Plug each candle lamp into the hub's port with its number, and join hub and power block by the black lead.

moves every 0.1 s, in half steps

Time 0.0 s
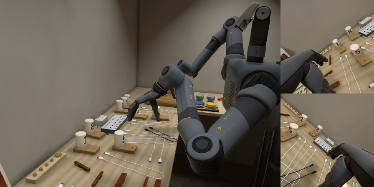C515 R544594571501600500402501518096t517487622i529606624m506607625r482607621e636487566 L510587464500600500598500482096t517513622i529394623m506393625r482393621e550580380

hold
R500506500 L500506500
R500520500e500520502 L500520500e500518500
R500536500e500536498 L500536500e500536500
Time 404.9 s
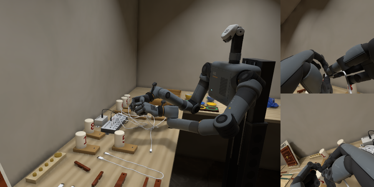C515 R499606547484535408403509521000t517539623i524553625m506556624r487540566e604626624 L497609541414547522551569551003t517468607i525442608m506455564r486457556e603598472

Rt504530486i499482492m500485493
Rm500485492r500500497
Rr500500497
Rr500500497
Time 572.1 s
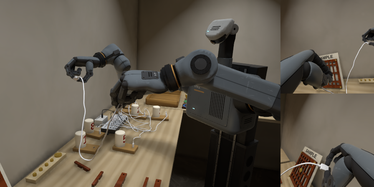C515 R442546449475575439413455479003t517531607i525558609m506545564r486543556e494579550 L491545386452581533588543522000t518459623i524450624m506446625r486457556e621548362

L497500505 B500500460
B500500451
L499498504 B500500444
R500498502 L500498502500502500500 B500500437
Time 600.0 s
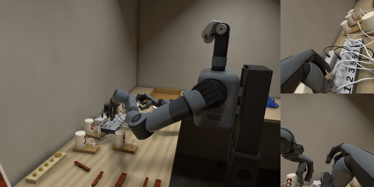C515 R501608573412547492458431559011t517527608i526566609m506544574r487540566e639618580 L459628567488599510557516419019t517471624i525435625m506435625r487460567e508594457

L500474500t500505500i501495500m500495500
L502446498t500511500i501489500m500489500
L506424488t500515500i501485500m500486500e481470488
L513418475e480470476
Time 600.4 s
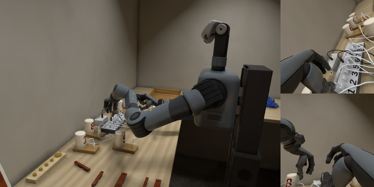C515 R501608573412547492458431559011t517527608i526566609m506544574r487540566e639618580 L459618566488599511557516419038t517480624i526425625m506425625r487460567e505591456

L528422451e488482454
L539436428
R500500498 L546448414
L550456411
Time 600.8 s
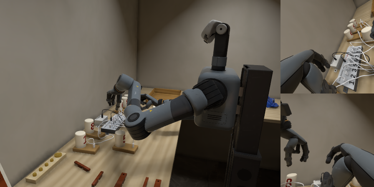C515 R501608573412547492458431559011t517527608i526566609m506544574r487540566e639618580 L467604552487599511557516420050t517486624i527420625m506420625r487460567e504589443

L547462416
L541468427
L534474439
L526478451
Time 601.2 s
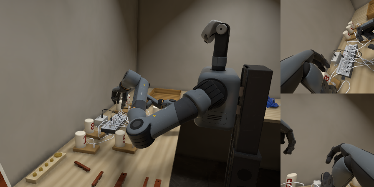C515 R501608573412547492458431558011t517527608i526566609m506544574r487540566e639618580 L476596536487599511557516420050t517486624i527420625m506420625r487460567e507589428

L514488472
hold
L500502500
hold
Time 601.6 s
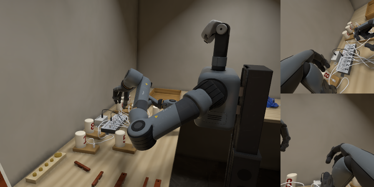C515 R501608573412547492458431558011t517527608i526566609m506544574r487540566e639618580 L478595533488599511557516420050t517486624i527420625m506420625r487460567e508588425

hold
hold
hold
L498500498
hold
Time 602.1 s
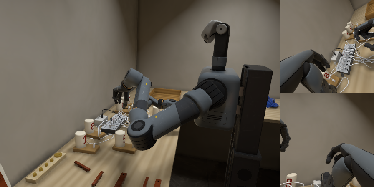C515 R501608573412547492458431559011t517527608i526566609m506544574r487540566e639618580 L478595533488599511557516419050t517486624i527420625m506420625r487460567e508588425

hold
hold
hold
hold
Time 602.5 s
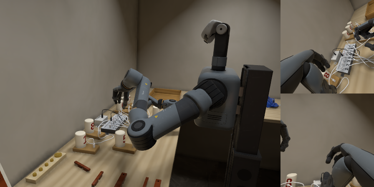C515 R501608573412547492458431559011t517527608i526566609m506544574r487540566e639618580 L478595532488599511557516419050t517486624i527420625m506420625r487460567e508588425

hold
hold
hold
hold
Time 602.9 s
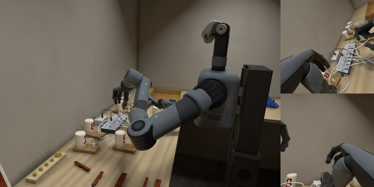C515 R501608573412547492458431559011t517527608i526566609m506544574r487540566e639618580 L478595532488599511557516419050t517486624i527420625m506420625r487460567e508588425

done
